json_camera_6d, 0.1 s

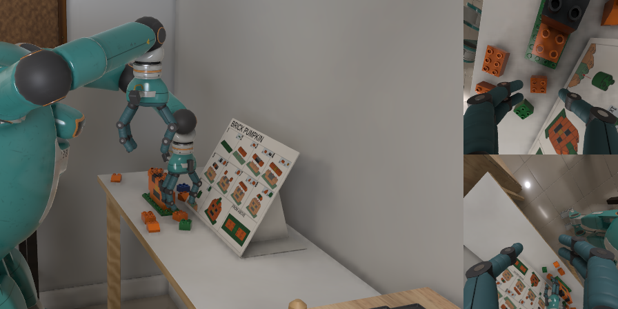R -180 -20 1409, -3 96 27, -98 -8 18, 56, tips 0 -37 146, 12 36 147, -12 36 147. L -144 135 1887, -4 96 26, 74 -14 66, 56, tips 0 37 145, 12 -36 146, -12 -36 147. Base. Camera 681, 4 -96 -26
{"right": {"position": [-0.180, -0.020, 1.409], "rotation": [-0.199, 0.258, -0.946, -0.980, -0.084, 0.183], "gripper": 0.056, "thumb": [0.000, -0.037, 0.146], "index": [0.012, 0.036, 0.147], "middle": [-0.012, 0.036, 0.147]}, "left": {"position": [-0.144, 0.135, 1.887], "rotation": [-0.670, -0.223, 0.708, 0.741, -0.144, 0.656], "gripper": 0.056, "thumb": [0.000, 0.037, 0.145], "index": [0.012, -0.036, 0.146], "middle": [-0.012, -0.036, 0.147]}, "base": [0.000, 0.000, 0.000]}

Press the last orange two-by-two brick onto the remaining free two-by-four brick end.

{"right": {"position": [-0.180, -0.020, 1.409], "rotation": [-0.199, 0.258, -0.946, -0.979, -0.085, 0.183], "gripper": 0.056, "thumb": [0.000, -0.037, 0.146], "index": [0.012, 0.036, 0.147], "middle": [-0.012, 0.036, 0.147]}, "left": {"position": [-0.144, 0.136, 1.888], "rotation": [-0.670, -0.222, 0.709, 0.741, -0.144, 0.656], "gripper": 0.054, "thumb": [0.000, 0.035, 0.145], "index": [0.012, -0.034, 0.146], "middle": [-0.012, -0.034, 0.147]}, "base": [0.000, 0.000, 0.000]}
